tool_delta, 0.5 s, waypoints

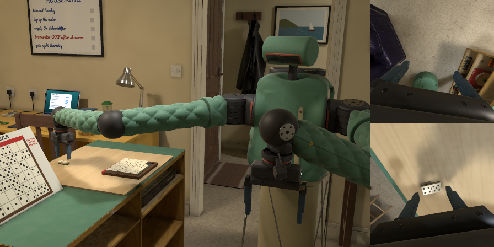R -607 599 1875, 1 100 0, 87 0 -49, 66. L 213 410 854, 0 100 0, -93 0 36, 110. Base. Camera 652, 0 22 98, 100 -1 0

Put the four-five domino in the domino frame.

R501498520501500500500 L500499500500500500500 B500500500
